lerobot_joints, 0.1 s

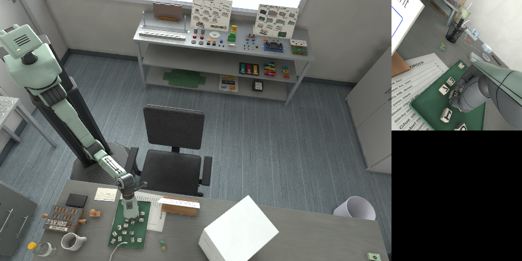R joints -12 23 86 -22 -80 37, 715 74 29, 0 0 -100, 89 -45 0, 6, tips 19 38 148, 21 74 150, 8 53 85, -13 49 74. Torso joints 578. Base. Camera 1165 103 1500, -43 35 -84, 57 82 5
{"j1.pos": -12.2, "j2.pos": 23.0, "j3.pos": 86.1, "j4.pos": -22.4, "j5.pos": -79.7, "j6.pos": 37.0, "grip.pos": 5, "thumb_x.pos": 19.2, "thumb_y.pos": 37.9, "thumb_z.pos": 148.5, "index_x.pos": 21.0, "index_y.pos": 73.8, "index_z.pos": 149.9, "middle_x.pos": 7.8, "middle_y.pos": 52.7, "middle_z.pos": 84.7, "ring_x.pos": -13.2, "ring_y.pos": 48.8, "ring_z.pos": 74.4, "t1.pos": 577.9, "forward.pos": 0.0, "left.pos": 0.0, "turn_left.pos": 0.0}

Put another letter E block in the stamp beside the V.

{"j1.pos": -12.2, "j2.pos": 23.1, "j3.pos": 86.5, "j4.pos": -22.4, "j5.pos": -80.1, "j6.pos": 36.8, "grip.pos": 0, "thumb_x.pos": 20.5, "thumb_y.pos": 50.9, "thumb_z.pos": 144.4, "index_x.pos": 22.7, "index_y.pos": 61.7, "index_z.pos": 145.9, "middle_x.pos": 7.8, "middle_y.pos": 52.7, "middle_z.pos": 80.7, "ring_x.pos": -13.2, "ring_y.pos": 48.8, "ring_z.pos": 71.4, "t1.pos": 578.0, "forward.pos": 0.0, "left.pos": 0.0, "turn_left.pos": 0.0}
